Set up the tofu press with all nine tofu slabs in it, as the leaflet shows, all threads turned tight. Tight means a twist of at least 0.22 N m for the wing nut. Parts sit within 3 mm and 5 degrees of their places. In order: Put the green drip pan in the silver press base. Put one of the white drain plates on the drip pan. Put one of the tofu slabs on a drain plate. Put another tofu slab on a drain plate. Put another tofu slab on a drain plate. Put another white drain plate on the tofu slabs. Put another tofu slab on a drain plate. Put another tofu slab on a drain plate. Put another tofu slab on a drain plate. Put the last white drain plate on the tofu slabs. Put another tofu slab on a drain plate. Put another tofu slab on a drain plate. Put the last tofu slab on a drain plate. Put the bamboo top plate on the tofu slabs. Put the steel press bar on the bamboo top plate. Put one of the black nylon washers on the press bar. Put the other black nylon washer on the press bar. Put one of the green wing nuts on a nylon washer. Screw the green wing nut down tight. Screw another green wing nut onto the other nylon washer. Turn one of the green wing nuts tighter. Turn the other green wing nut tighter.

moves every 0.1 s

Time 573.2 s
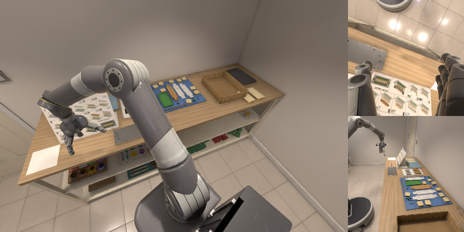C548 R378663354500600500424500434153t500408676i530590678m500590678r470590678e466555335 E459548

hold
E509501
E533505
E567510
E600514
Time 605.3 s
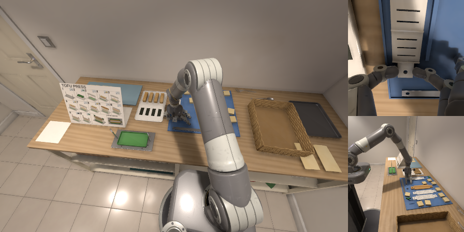C555 R502716393502600500599498488028t500473658i530610668m500524660r470611668e522570335 E510555

R498488500i500492505r500492505
R500486499t500508496i500492505r500492505
R501487494i500491504r500492504
R499491485i500492504r500493504
R497496477
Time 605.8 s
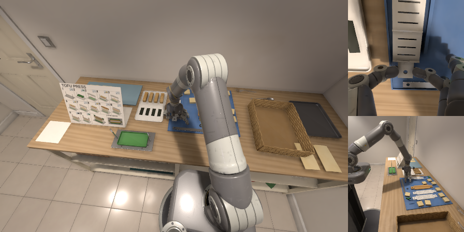C555 R501710390500600500599500488028t500473658i530597675m500524660r470598675e523564332 E510555

R496498473r500496502
R497499471
R497500470
R497500471
R497500471
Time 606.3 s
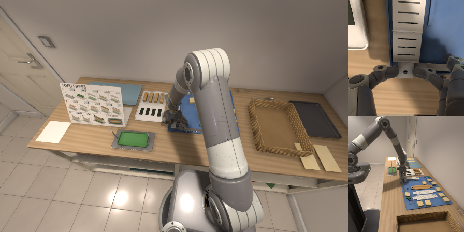C555 R499710374500600500599500488028t500473658i530595676m500524660r470595677e520557326 E510555

R498503477
R499507486
R499510494499500500500
R499512499
R500510500500500500500t500504498m500494498
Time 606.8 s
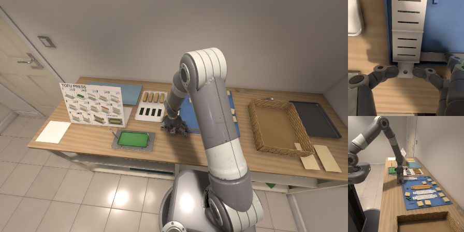C555 R498713368501600500599499488028t500473658i530597675m500524660r470595677e517557325 E510555

R501508499t500499500m500499500
Rt500498500m500502500
Rt500497500m500503500
Rt500495500m500505500
Rt500494500i500505498m500507500r500509496
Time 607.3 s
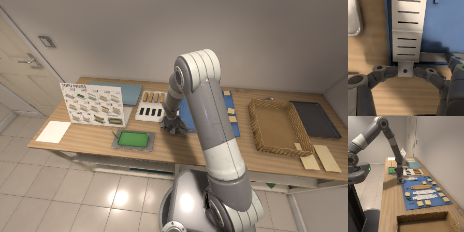C555 R498714368504600501599497488033t500470658i530598675m500526661r470595677e514558324 E510555

Ri500518490r500517491
Rt500497500i500518489r500518489
Rt500499500i500515490r500515490
Ri500513490r500513490
Ri500512490r500512491
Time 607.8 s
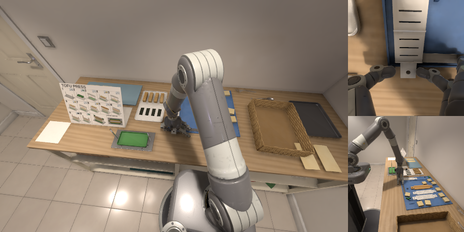C555 R498715367501600500599499488042t500466658i530619662m500532660r470616664e517558325 E510555

R499500500i500507494
Ri500502498r500505496
hold
hold
R501489504t500495504m500508507
R501479510t500493507m500510508e511490495
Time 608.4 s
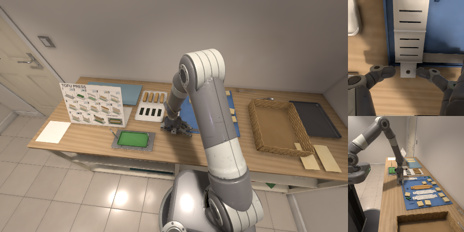C555 R498713368500600500599500488045t500465658i530625657m500533662r470625657e518557325 E510555

R504479526m500507505
R507486541500500501500m500502501
R507489548499499501500m500499499
R507489545
R505490536
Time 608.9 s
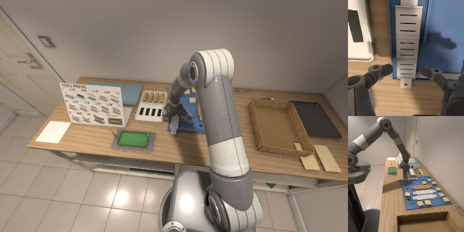C555 R501705388500600499599500489057t500459666i530625657m500539667r470625657e525560329 E510555

R504493525501500501500
R502496513
R501499504
hold
hold
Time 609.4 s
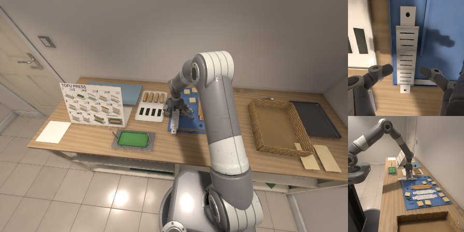C555 R502703395499600500599501489057t500459665i530625657m500539667r470625657e526562331 E510555

R500507500
R501514500500499499500
R501518499
R500517499500499499500
R500515500
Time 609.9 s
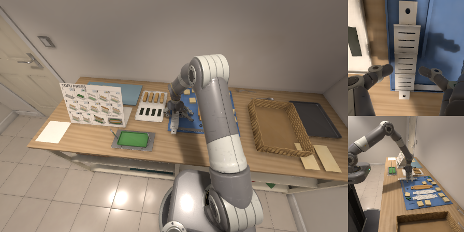C555 R502710395500600500600500490057t500459665i530625657m500539667r470625657e524566334 E510555

R500513500
R500511500
R500508500
R502504499
R504502499
